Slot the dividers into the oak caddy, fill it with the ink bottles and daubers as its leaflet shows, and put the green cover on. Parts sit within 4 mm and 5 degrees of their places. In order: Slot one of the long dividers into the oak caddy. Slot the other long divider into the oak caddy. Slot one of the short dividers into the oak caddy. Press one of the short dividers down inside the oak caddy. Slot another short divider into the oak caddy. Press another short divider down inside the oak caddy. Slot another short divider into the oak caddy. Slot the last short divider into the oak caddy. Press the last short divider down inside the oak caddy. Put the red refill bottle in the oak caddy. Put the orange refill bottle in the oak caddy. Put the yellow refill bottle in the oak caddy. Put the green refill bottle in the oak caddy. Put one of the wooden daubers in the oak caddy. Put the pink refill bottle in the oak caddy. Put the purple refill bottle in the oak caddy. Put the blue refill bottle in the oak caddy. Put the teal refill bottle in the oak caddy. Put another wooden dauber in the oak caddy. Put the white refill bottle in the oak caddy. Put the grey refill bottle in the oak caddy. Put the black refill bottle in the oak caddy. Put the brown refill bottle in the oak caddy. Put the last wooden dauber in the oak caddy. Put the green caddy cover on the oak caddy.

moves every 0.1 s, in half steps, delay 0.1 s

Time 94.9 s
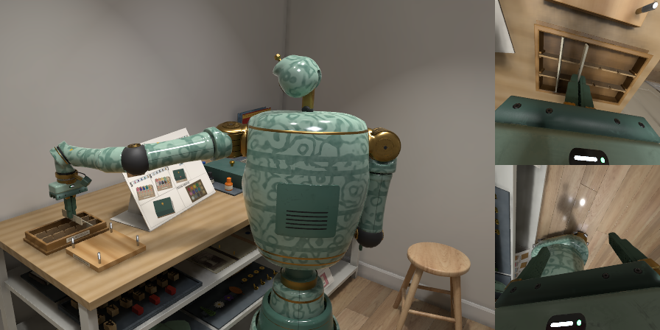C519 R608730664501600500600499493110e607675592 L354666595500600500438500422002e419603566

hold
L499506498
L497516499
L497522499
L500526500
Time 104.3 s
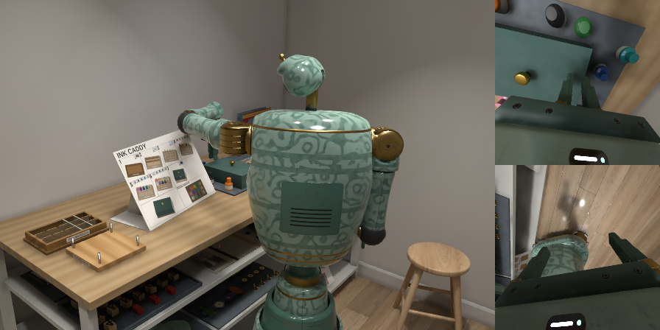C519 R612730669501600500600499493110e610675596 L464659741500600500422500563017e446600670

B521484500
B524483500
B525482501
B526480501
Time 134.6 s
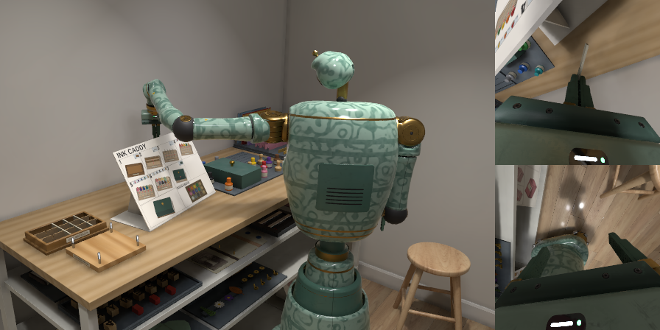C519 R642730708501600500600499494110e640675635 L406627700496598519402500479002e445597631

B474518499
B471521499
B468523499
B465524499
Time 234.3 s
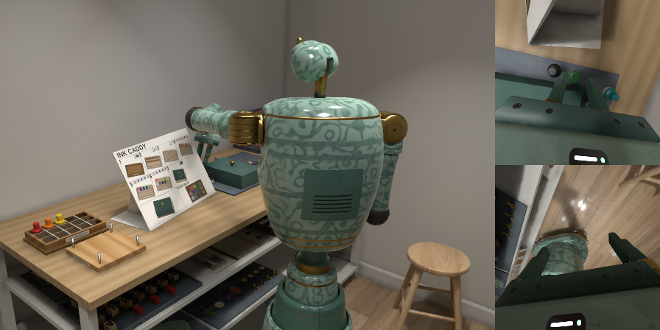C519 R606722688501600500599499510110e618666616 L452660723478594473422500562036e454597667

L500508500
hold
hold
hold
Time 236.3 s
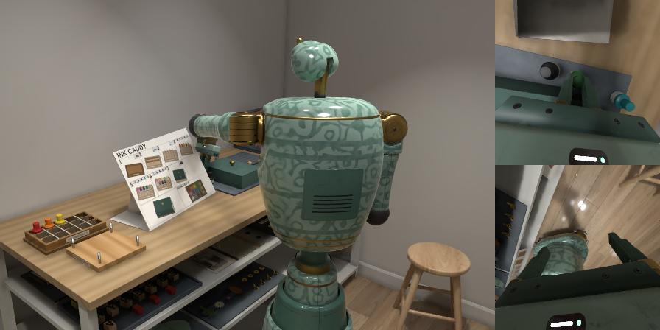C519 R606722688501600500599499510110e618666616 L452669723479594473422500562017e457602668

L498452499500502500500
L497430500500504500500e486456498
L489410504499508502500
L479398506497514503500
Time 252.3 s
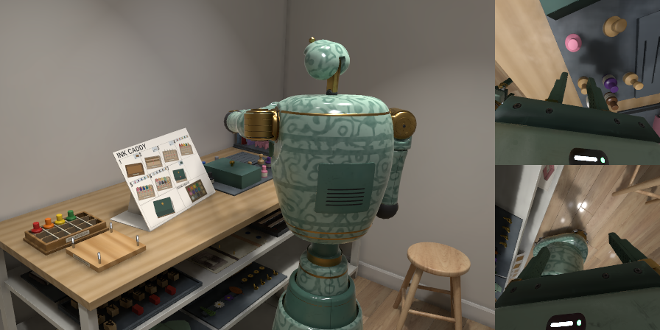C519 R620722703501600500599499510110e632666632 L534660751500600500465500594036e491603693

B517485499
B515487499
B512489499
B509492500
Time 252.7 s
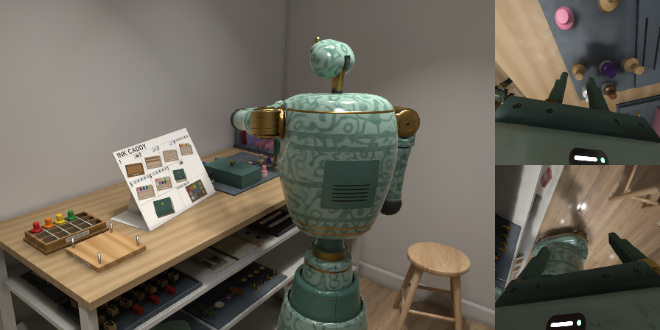C519 R625722710501600500599499510110e636666638 L539660758500600500466500594036e496603699

B506495500
B503497500
hold
hold
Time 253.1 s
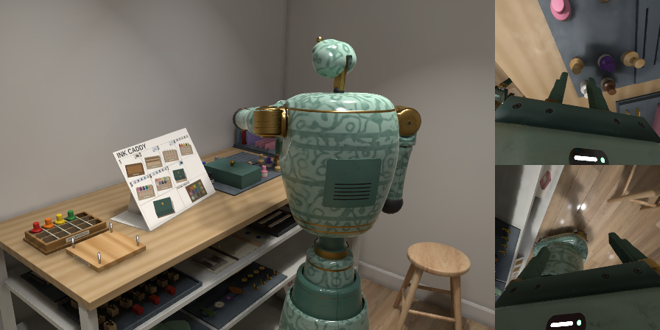C519 R627722712501600500599499510110e638666641 L541660760500600500466500594036e498603702

hold
L498500499
L498510496
L497522495500498500500
L497534495
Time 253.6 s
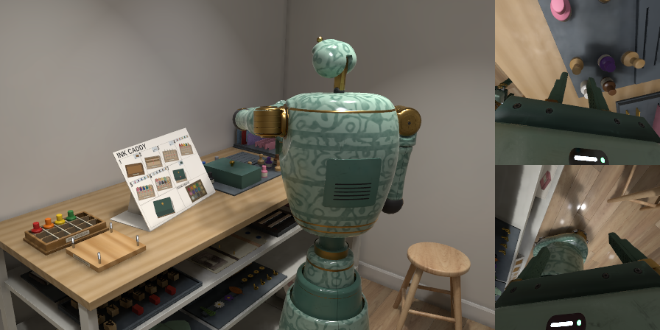C519 R627722712501600500599499510110e638666641 L541661760500600500465500594036e497604702

L495542496500498500500
L498538496
L498524499
L500510500
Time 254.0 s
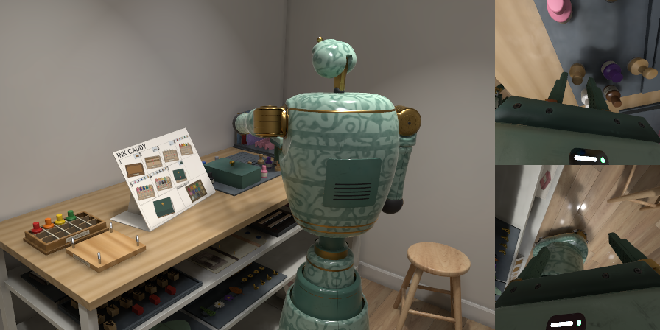C519 R627722712501600500599499510110e638666641 L540669759500600499464501593036e498608701

L500502500
hold
L500498497500500500464
hold
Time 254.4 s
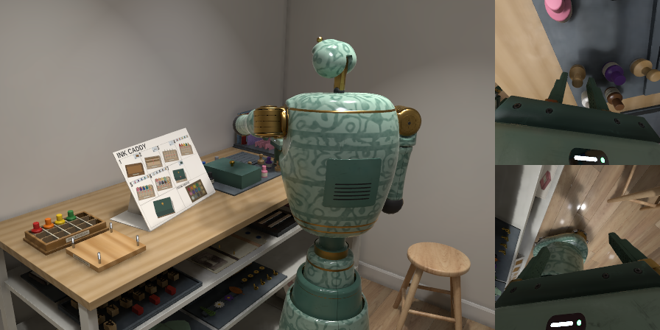C519 R627722712501600500599499510110e638666641 L540670759500600500464500593035e498609701

L500498500
hold
hold
L500488500
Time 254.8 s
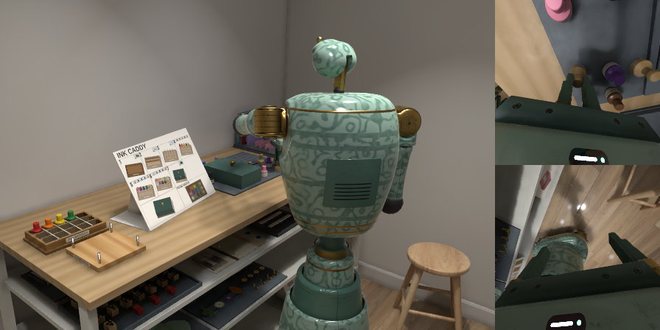C519 R627722712501600500599499510110e638666641 L540670759500600499464501593017e498608701

L498476499
L488460495
L474448491
L446446483
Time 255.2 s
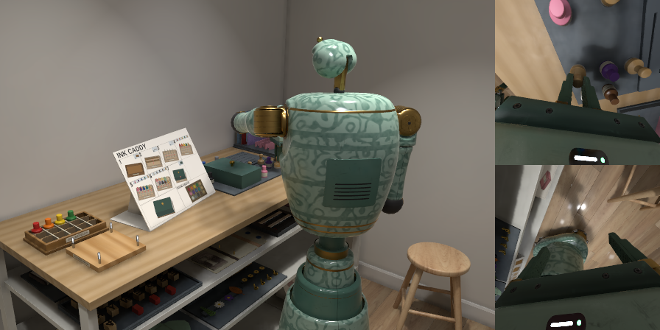C519 R627722712501600500599499510110e638666641 L537662759500600500464500593017e494605701

L423450476
L407456470
L403464469
L399468471
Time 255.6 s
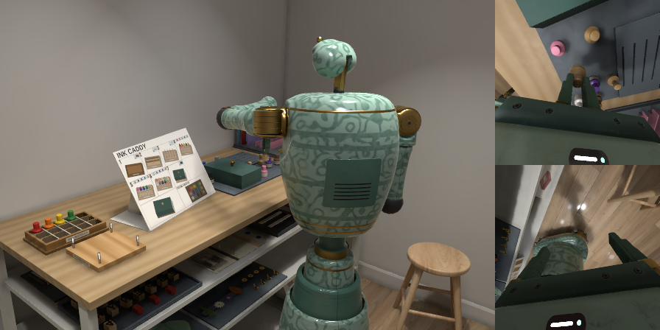C519 R627722712501600500599499510110e638666641 L519653753500600500464500593017e477600694

L399468471
L399470471
L399470471
L397468472
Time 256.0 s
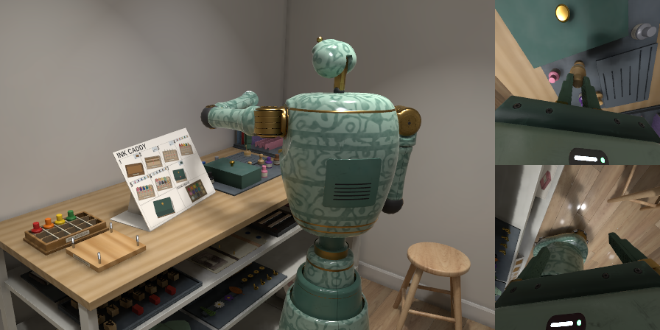C519 R627722712501600500599499510110e638666641 L500647748500600500464500593017e467597686

L397468472500500500500
L399466474
L399466474
L402466473
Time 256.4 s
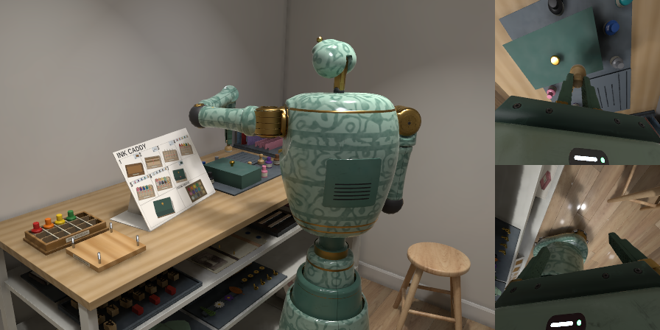C519 R627722712501600500599499510110e638666641 L478640742501600500465500593017e457594675

L400466475500500500500
L402464473
L400464472
L400464472500500500500
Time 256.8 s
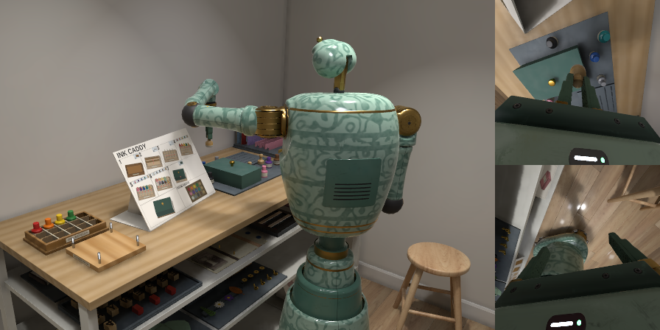C519 R627722712501600500599499510110e638666641 L454632736501600501465500594017e450590664

L403466472501500498500
L407466473
L414468474500500500500
L429474476500500500500
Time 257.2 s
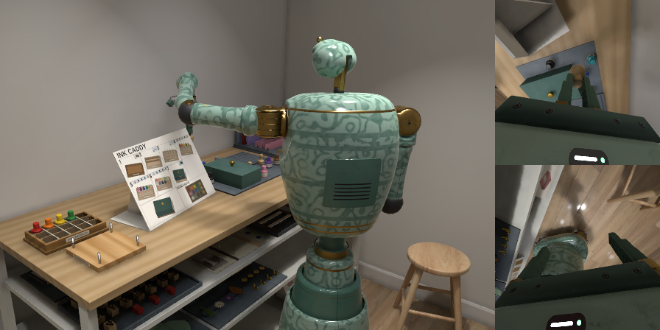C519 R627722712501600500599499510110e638666641 L433625730503600501465500594017e449587661

L445480481
L464486487500500500500
L480490493
L491496498
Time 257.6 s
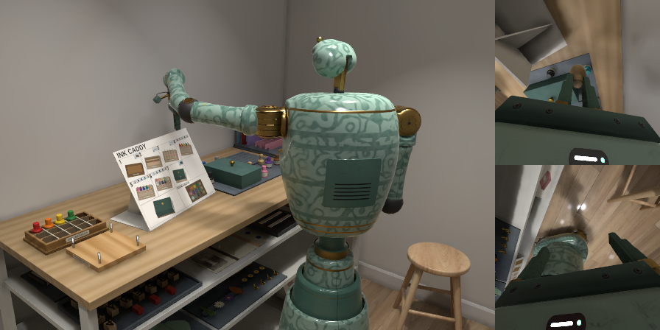C519 R627722712501600500599499510110e638666641 L425622727504600501465500594017e449586661

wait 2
L501498498
hold
B498502500
B495505500
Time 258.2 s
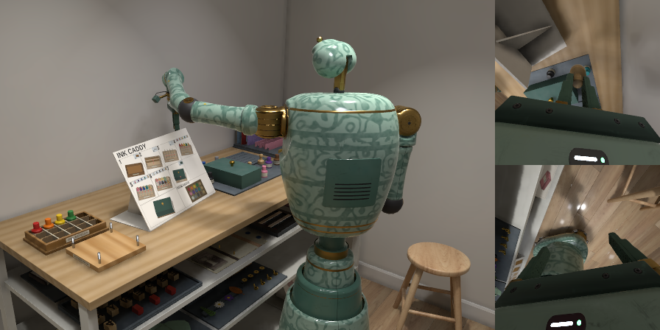C519 R626722712501600500599499510110e638666641 L424622727504600501465500594017e448586661

B491509500
B488513500
B485516500
L498500499 B481519500
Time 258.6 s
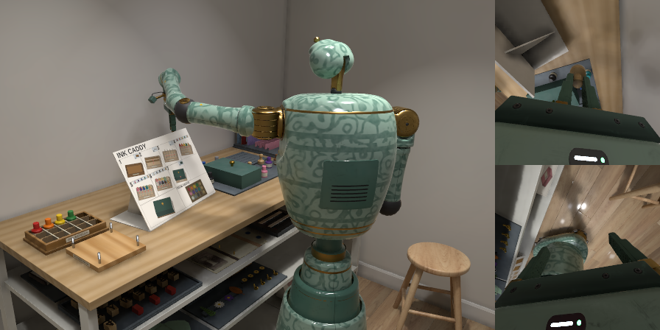C519 R622722707501600500599499510110e633666635 L419622721504600501465500594017e444586656

B477523500
B475526500
B473528500
B471530500
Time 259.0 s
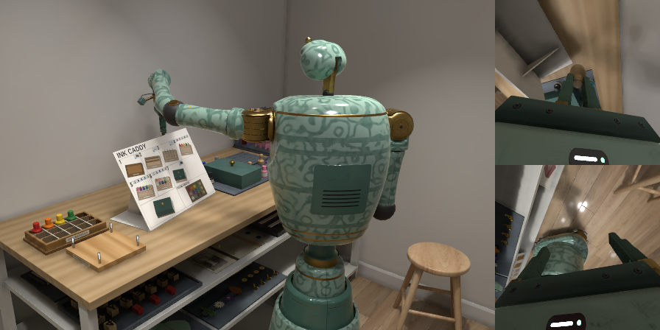C519 R612722695501600500599499510110e624666624 L410622709504600501465500594017e434586644

B469531500
B468533500
B467534500
B466535500
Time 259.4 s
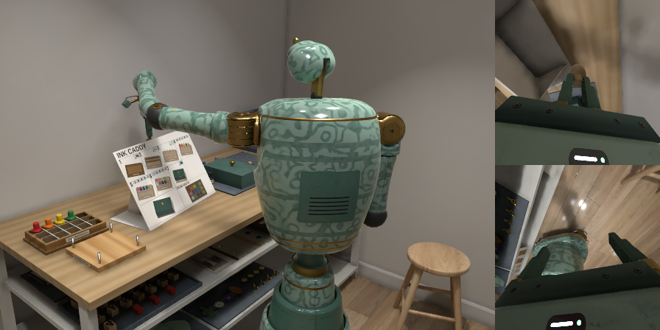C519 R600722680501600500599499510110e611666608 L397622694504600501465500594017e422586629

B466535499
B467534499
B468533500
B469532500
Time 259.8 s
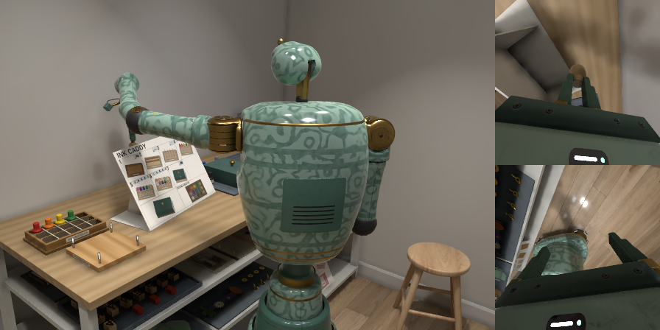C519 R586722664501600500600499510110e598666592 L384622678504600501465500594017e408586613

B471530500
B472528500
B474526500
B477524500
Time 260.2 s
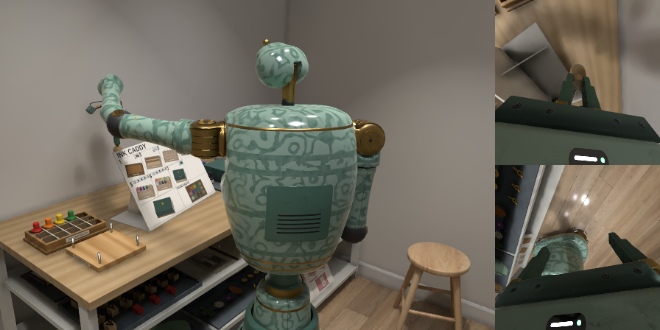C519 R577722652501600500600499510110e590666582 L374622667504600501465500594017e400586603

B481520500
B484517500
B487513500
B490510500
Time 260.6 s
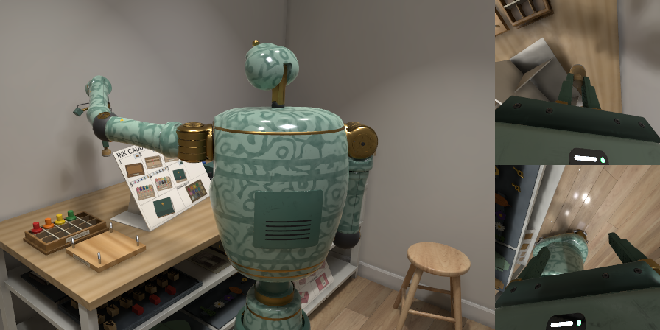C519 R569722643501600500600499510110e582666573 L367622658504600501465500594017e392586593

B494506500
hold
hold
hold
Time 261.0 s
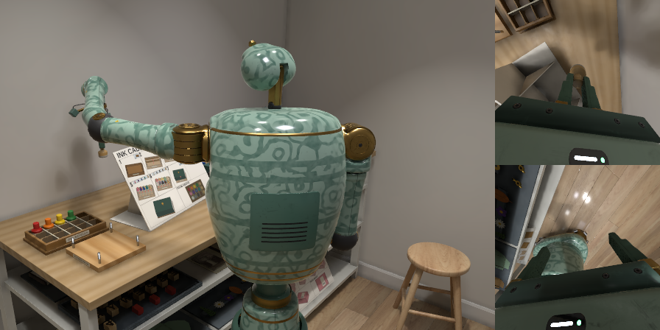C519 R567722641501600500600499510110e579666569 L365622656504600501465500594017e389586590

hold
hold
L499500492
L497504479
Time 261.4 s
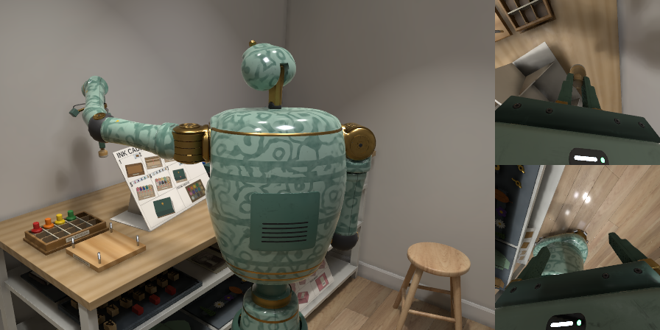C519 R567722641501600500600499510110e579666570 L365622655504600501465500594017e389586590

L491508461
L487512444499498502500
L485524429
L482534419499498502500
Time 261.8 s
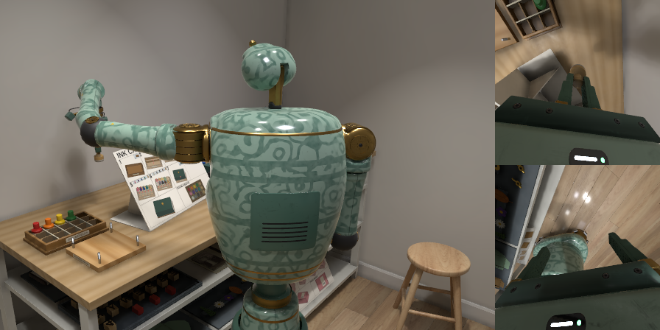C519 R567722641501600500600499510110e579666570 L363624646502600501464500593017e386587582

L478542415
L476548414500500500500
L477552417499500502500
L480556422
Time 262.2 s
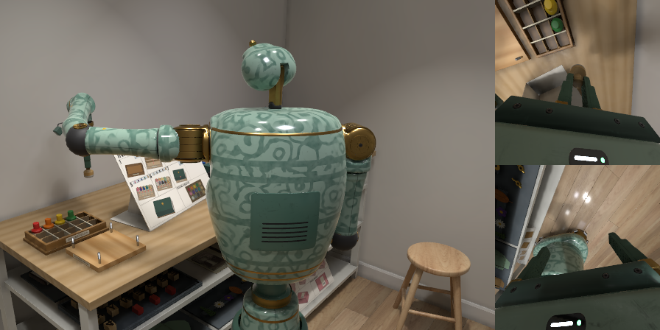C519 R567722641501600500600499510110e579666570 L358635626501600500464500593017e382587558

L485560434
L489560448499500502500
L493554468
L497546485
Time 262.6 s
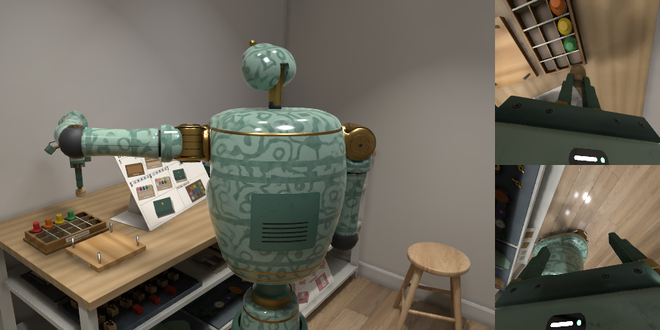C519 R567722641501600500600499510110e579666570 L355647615500600499464500593017e383586550

L500532494
L500520497
L500508500
hold
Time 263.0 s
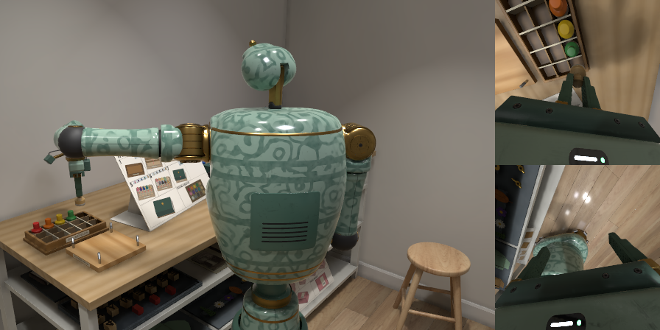C519 R567722641501600500600499510110e579666570 L355653614500600499464500593017e383586549

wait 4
L502498501
hold
hold
hold
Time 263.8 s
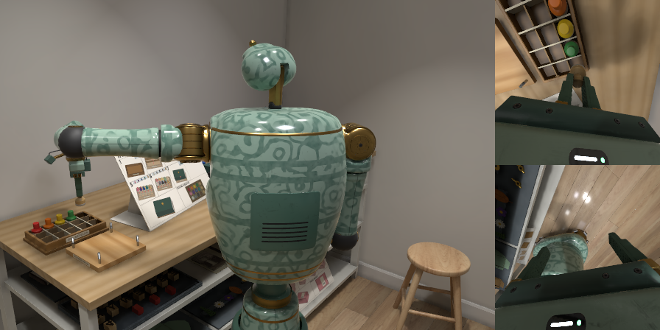C519 R567722641501600500600499510110e579666570 L355653614500600499464500593017e383586549

L501508496
L504520493
L502532494501502498500
L501540496
